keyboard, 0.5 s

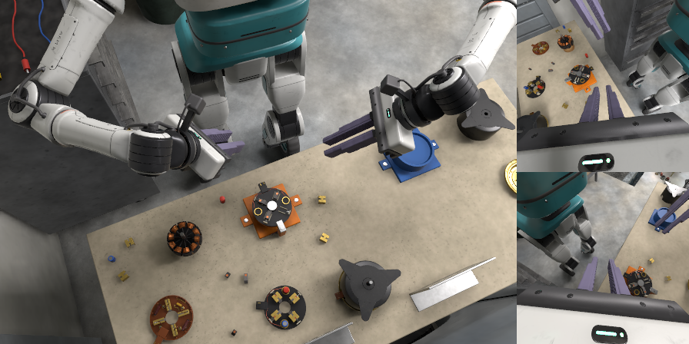R -44 792 388, 43 78 45, 72 0 -69, 26. L 161 786 375, -64 77 -2, -4 0 100, 17. Base. Camera 1788, 1 93 37, 100 -1 0

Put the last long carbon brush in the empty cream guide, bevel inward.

R> a9 f13 s66 k1 e20 j1
